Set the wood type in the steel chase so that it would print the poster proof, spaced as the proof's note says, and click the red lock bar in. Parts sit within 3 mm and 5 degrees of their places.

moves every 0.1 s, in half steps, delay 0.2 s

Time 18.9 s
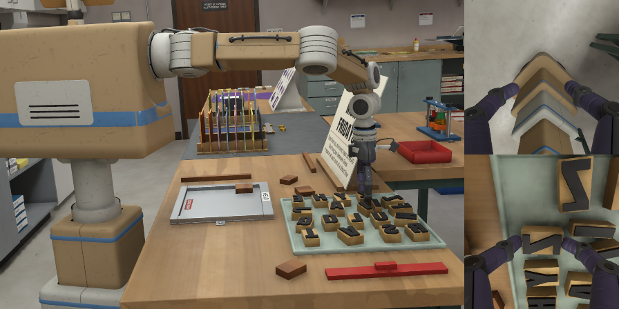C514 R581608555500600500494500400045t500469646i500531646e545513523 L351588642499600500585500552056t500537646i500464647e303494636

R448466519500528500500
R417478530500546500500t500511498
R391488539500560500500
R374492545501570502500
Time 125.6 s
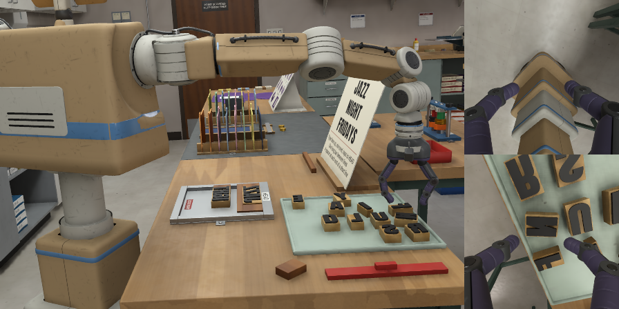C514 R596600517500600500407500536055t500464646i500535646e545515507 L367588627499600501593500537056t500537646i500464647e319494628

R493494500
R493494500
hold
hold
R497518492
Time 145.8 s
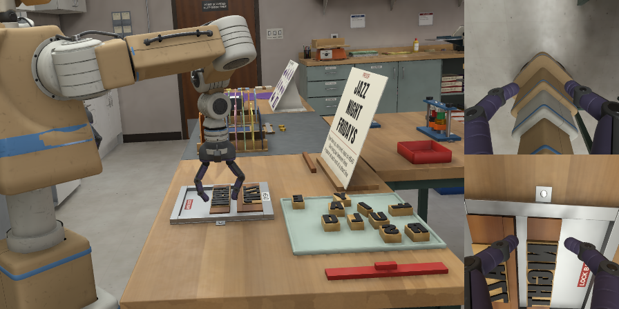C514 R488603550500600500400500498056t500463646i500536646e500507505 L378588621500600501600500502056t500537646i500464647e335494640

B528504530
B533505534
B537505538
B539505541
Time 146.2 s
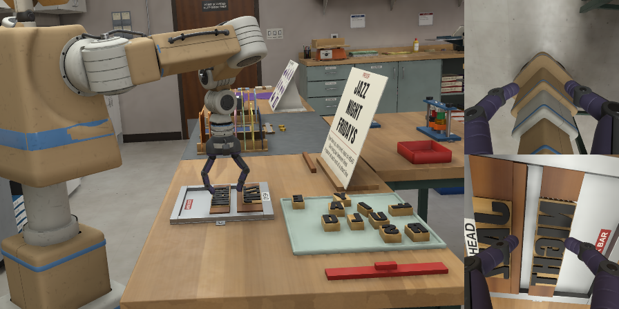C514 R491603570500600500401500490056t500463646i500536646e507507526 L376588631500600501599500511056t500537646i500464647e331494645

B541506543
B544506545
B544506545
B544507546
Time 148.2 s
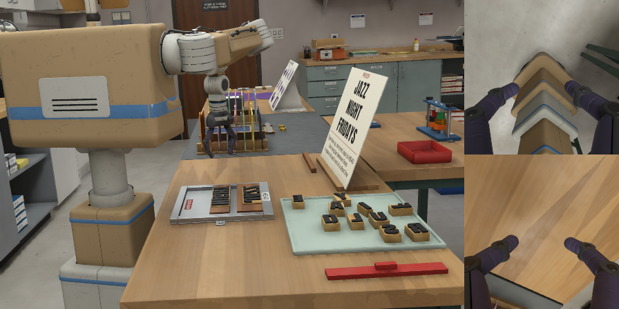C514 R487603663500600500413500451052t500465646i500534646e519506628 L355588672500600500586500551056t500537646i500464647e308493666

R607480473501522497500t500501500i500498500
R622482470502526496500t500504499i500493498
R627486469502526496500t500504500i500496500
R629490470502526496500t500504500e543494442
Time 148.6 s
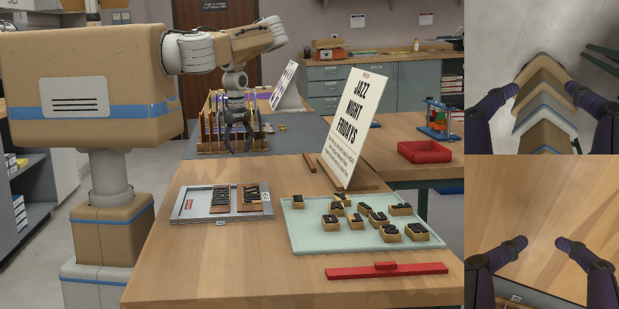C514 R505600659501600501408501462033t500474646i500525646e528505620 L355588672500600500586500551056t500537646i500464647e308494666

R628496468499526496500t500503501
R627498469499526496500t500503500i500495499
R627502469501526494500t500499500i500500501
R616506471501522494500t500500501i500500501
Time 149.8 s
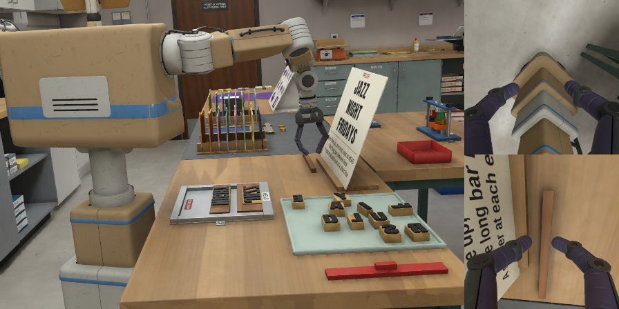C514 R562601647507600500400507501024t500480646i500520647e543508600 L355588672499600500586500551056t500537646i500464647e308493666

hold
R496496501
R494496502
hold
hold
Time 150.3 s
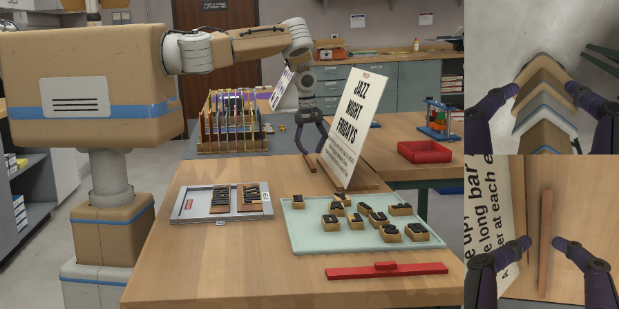C514 R562601648507600500400507501024t500480646i500520647e543508601 L355588672499600500586500551056t500537646i500464647e308493666

hold
R496508522
R494518548
R493522561
R494522555
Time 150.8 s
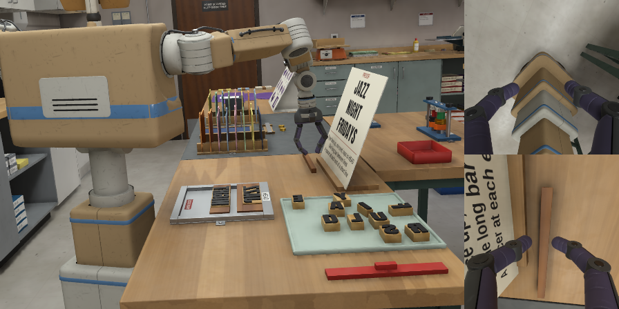C514 R561603651507600500400507501024t500480646i500520647e540510607 L355588671499600501586500551056t500537646i500464647e308493666

R494516531
R497512507
R499518498
R499524496
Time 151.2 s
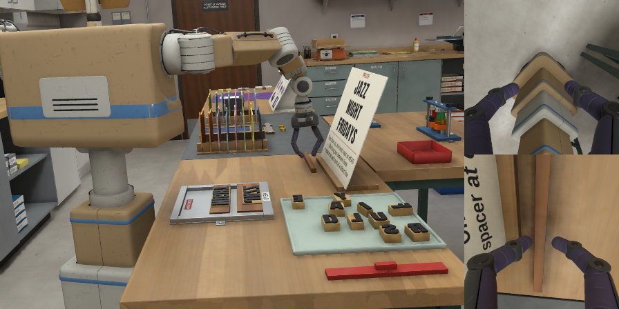C514 R560607660507600499400507501024t500480646i500520647e534514615 L355588672499600500586500551056t500537646i500464647e308493666

R498516497
R498506497
R498500497
R498498497
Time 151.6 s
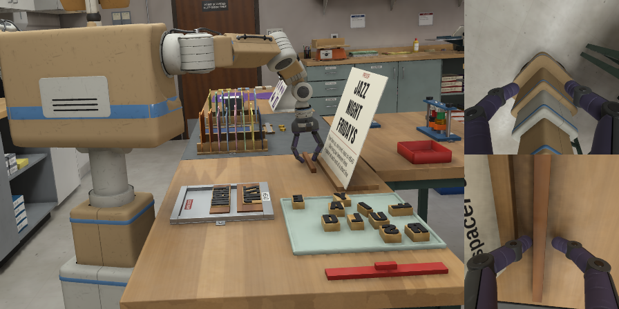C514 R560612661507600500400507501024t500480646i500520647e533518616 L355588672499600500586500551056t500537646i500464647e308493666

hold
hold
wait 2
R498496494
hold
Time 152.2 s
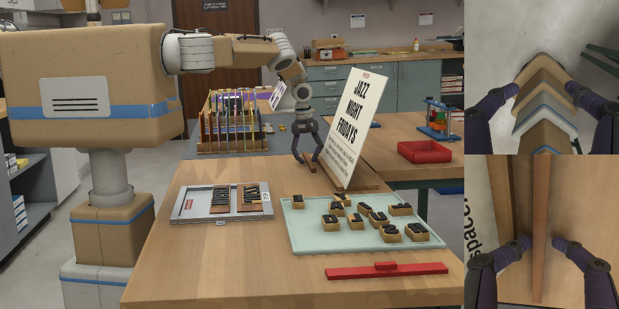C514 R560613661507600500400507501024t500480646i500520647e533518616 L355588672499600500586500551056t500537646i500464647e308493666

hold
hold
Rt500505500i500494499
R498496497
hold
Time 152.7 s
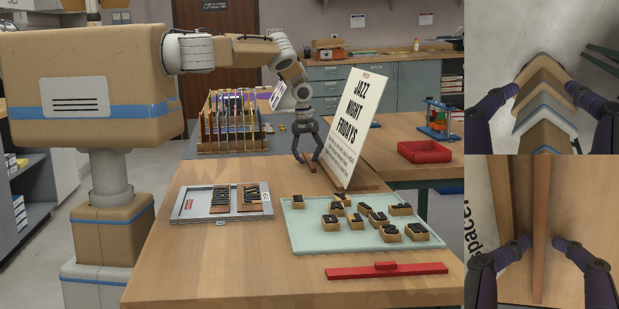C514 R561612660507600500400507501024t500480646i500520647e533518616 L355588672499600500586500551056t500537646i500464647e308493666

Rt500505500i500495500
Rt500505500i500496500
Rt500504499i500494498
Rt500511495i500482492
Rt500518490i500472484
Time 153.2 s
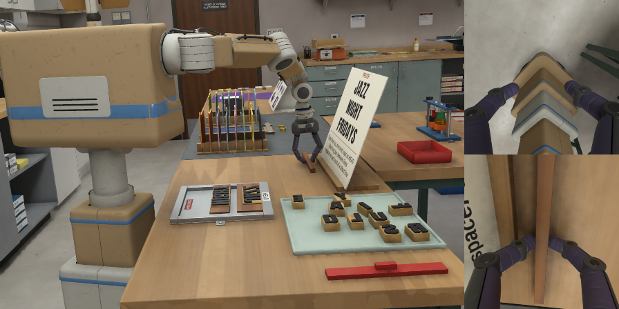C514 R561612660507600500400507501013t500486647i500515647e533518616 L355588672499600500586500551056t500537646i500464647e308493666

R498484497t500520489i500470483
R498460497t500520490i500469484
R484446494500498500500i500470484
R463448489500496500500
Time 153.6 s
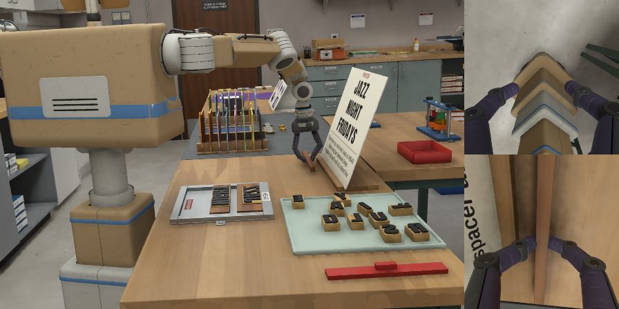C514 R561609660507600500400507501010t500487645i500514646e534515615 L355588672499600500586500551056t500537646i500464647e308493666

R434458485500494500500
R409474480498494501500
R391482475498492501500
R381486475498490501500
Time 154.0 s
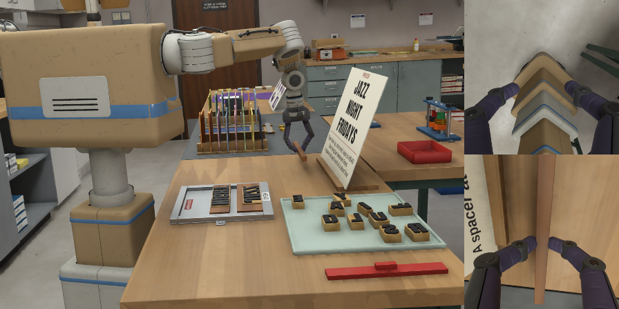C514 R548601657508600501400508497009t500487645i500514646e539508608 L355588672499600500586500551056t500537646i500464647e308493666

R378490474499490503500
R375494474499490503500e484492523
R373496473498490501500e476482536
R373496473498490501500e463482549
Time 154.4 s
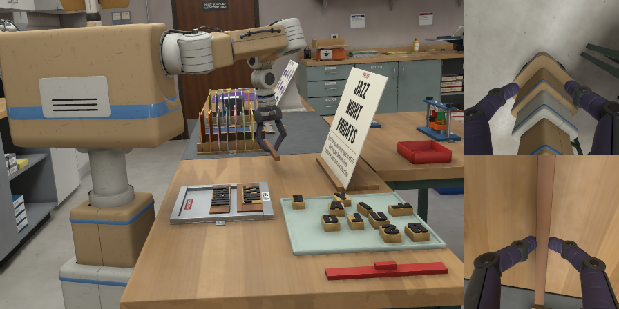C514 R522599652508600501401508490009t500487645i500514646e539507608 L355588672499600500586500551056t500537646i500464647e308493666

R373500470498492501500e458494555
R374500472499492503500e444500563
R375506474499490503500e433494568
R378508474498490501500e416492572
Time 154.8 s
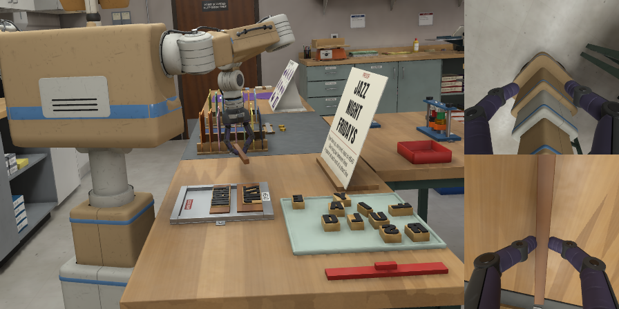C514 R495599646508600502402508483009t500487645i500514646e529504619 L355588672499600500586500551056t500537646i500464647e308493666

R381508475498490501500e408500568
R391510475498492501500
R413508479499494503500
R435506484499494503500
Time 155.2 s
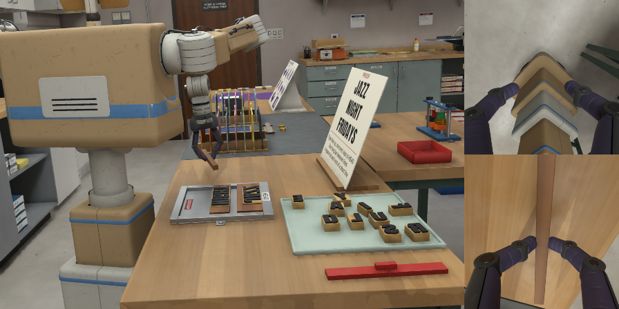C514 R471601641508600502403508476009t500487645i500514646e510504633 L355588672499600500586500551056t500537646i500464647e308493666

R463502489
R487500495
hold
hold
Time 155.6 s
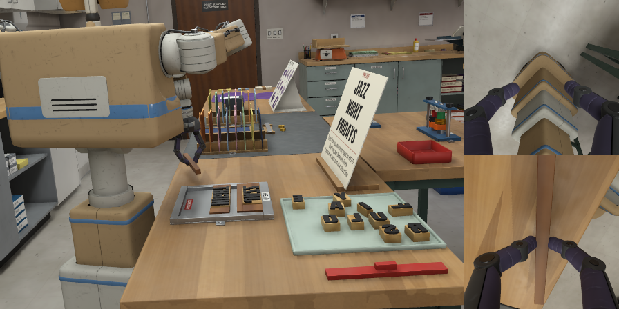C514 R461602639507600502404507473009t500487645i500514646e502506637 L355588672499600500586500551056t500537646i500464647e308493666

hold
hold
hold
R505498497
hold
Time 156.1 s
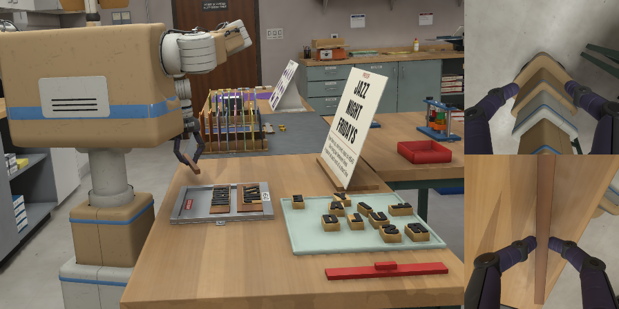C514 R461602639507600502404507473009t500487645i500514646e502506637 L355588672500600500586500551056t500537646i500464647e308493666

R503498498
hold
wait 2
B492498494
B478496483
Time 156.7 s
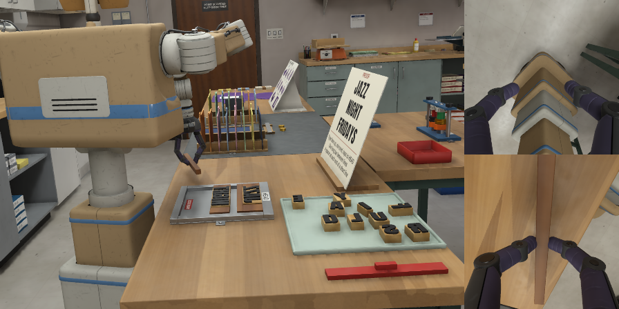C514 R462602639507600502404507473009t500487645i500514646e502506637 L355588672500600500586500551056t500537646i500464647e308493666

B465494473
B459492469
B463493472
B477496483
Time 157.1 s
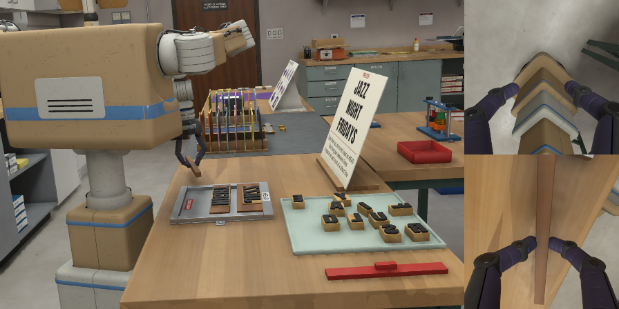C514 R464602628507600501403507478009t500487645i500514646e504506624 L358588666500600500588500547056t500537646i500464647e311493662

B488497490
B486494488
B473489476
B461485465
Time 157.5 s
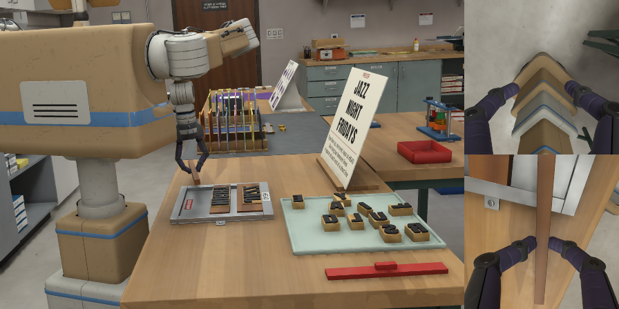C514 R466602613507600501402507484009t500487645i500514646e507506604 L363588657500600500591500541056t500537646i500464647e317494655

B453482459
B452481458
B458484463
B468488471
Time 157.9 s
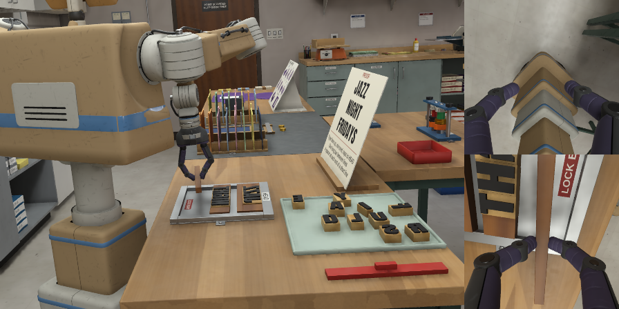C514 R471602586507600501400507495009t500487645i500514646e511506572 L373588641500600501595500531056t500537646i500464647e328493645

B481493483
hold
hold
hold
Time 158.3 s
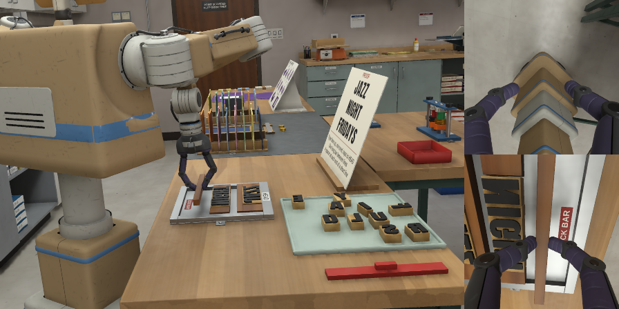C514 R472602569507600500400507502009t500487645i500514646e511506556 L379588631499600501597500524056t500537646i500464647e333494639

hold
hold
hold
hold
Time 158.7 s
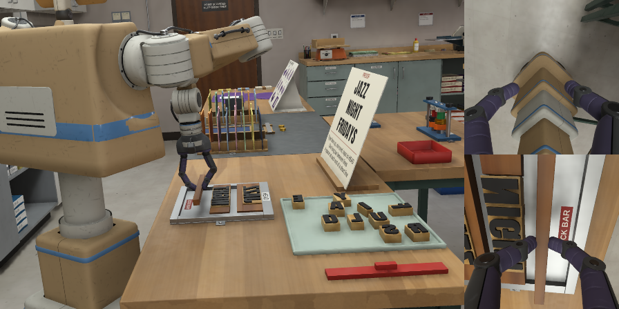C514 R472602570507600500400507502009t500487645i500514646e511506557 L379588632500600500597500524056t500537646i500464647e333493639

R501500497
R501514497494498502500
R500526500488498501500
R500528500
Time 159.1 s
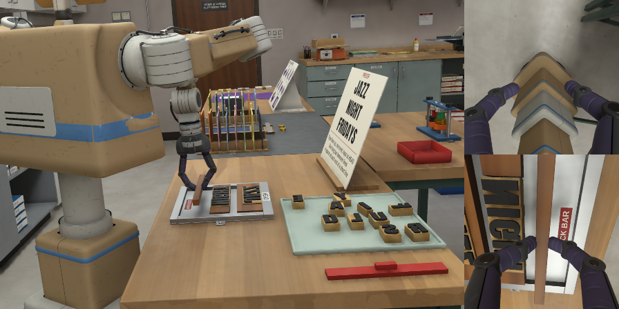C514 R472603570507600500400507501009t500487645i500514646e511507557 L379588632500600500597500524056t500537646i500464647e333493639

R500522500
R499512503
R501504504
R501506502504498499500
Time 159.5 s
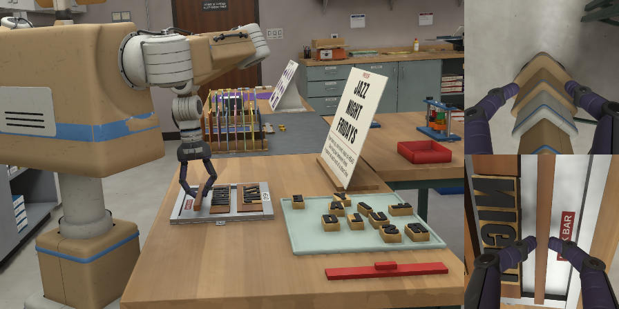C514 R472608570507600494400507500009t500487645i500514646e509511558 L379588632500600500597500524056t500537646i500464647e333493639

R501510497507498500500
R501508497508500502500
R501506497507500500500
R501504497
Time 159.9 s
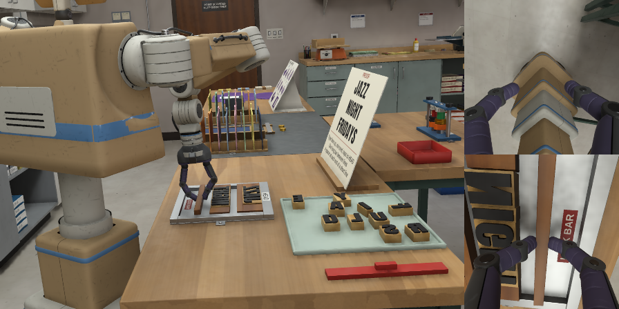C514 R472611571507600498400507500009t500487645i500514646e510513558 L379588632500600501597500524056t500537646i500464647e333493639

hold
hold
Rt500515493i500476488
Rt500505498i500491497
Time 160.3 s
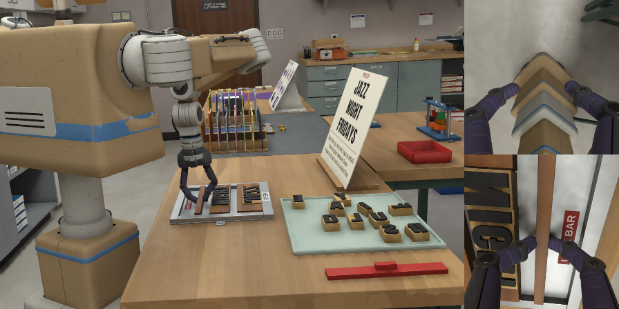C514 R472612571507600500400507500009t500487645i500514646e510514558 L379588632500600500597500524056t500537646i500464647e333493639

Rt500499500i500501500
Rt500497500i500503500
Rt500497500i500504500
hold
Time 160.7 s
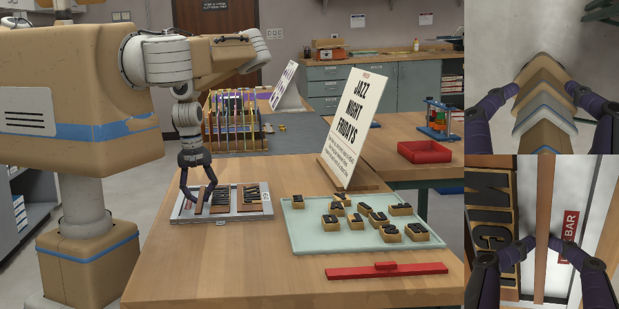C514 R472612571507600500400507500014t500485646i500515646e510513558 L379588632500600500597500524056t500537646i500464647e333493639

hold
Rt500498500
R499494496t500498500i500501500
R501478497t500498500
R499464498500496500500i500501500
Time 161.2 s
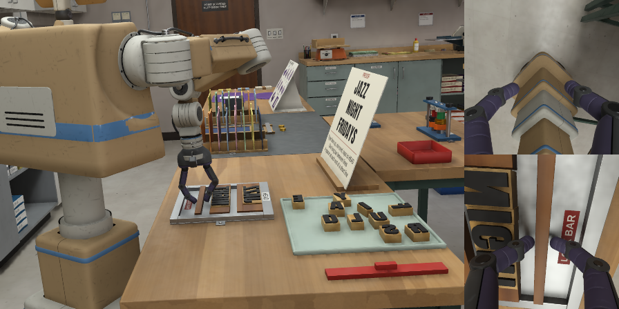C514 R472612571507600500400507500019t500483646i500518646e510514558 L379588632500600500597500524056t500537646i500464647e333493639

R496470498500466500500t500499500
R492484496500432500500
R491494497500410500500e497484502
R489498498500400500500
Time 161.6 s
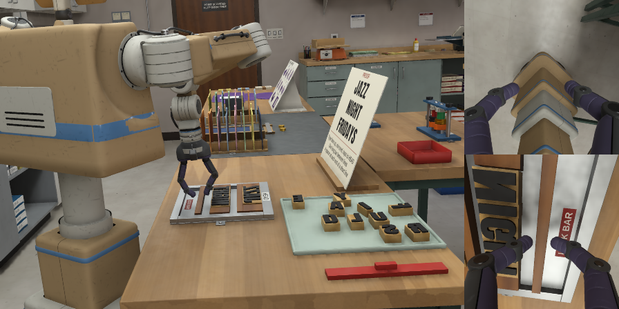C514 R472606571507600501402507482022t500481646i500519646e510509558 L379588632500600500597500524056t500537646i500464647e333493639

R489500498500396500500
R489502498500396500500
R491502497500402500500
R493502497498416501500
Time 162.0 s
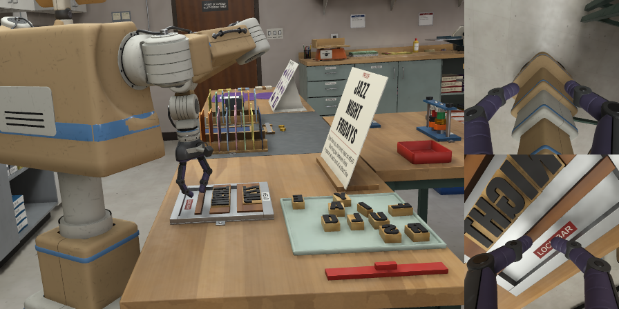C514 R469606571505600505432507427022t500480646i500519646e509507558 L379588632500600500597500524056t500537646i500464647e333493639

R494506499494434502500e500496500
R496512501487452502500
R497518499491474501500
R502522496
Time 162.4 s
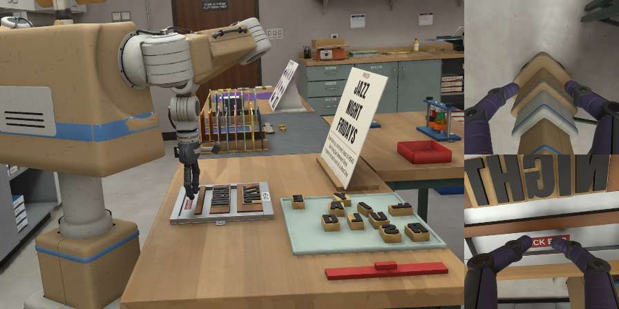C514 R467608571501600503492503400022t500480646i500519646e509507558 L379588632500600500597500524056t500537646i500464647e333494639

R514514495500500500500
R524504496
R531498496
R534496496
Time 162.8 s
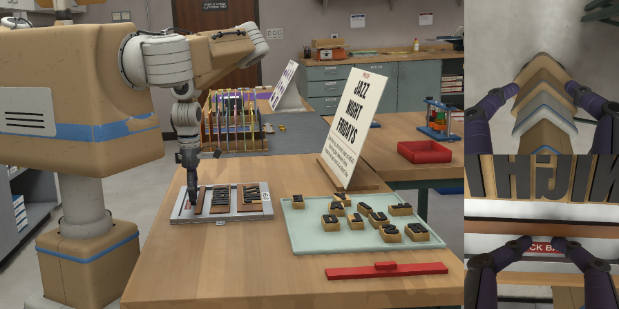C514 R468612571500600500499500400022t500480646i500519646e509510558 L379588632500600500597500524056t500537646i500464647e333494639

R535496498
R532498497
R525498497
R518498498
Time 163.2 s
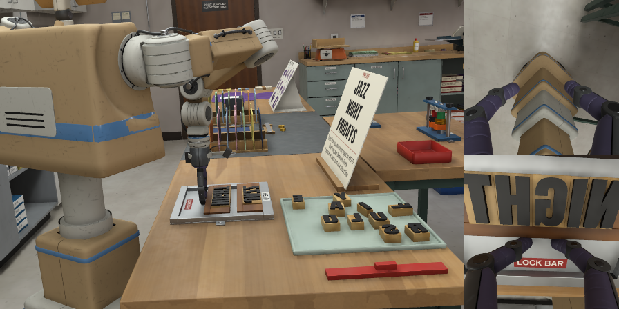C514 R475612571500600500499500400022t500480646i500519646e514509554 L379588632500600500597500524056t500537646i500464647e333494639

hold
hold
Rt500499501
Ri500501501
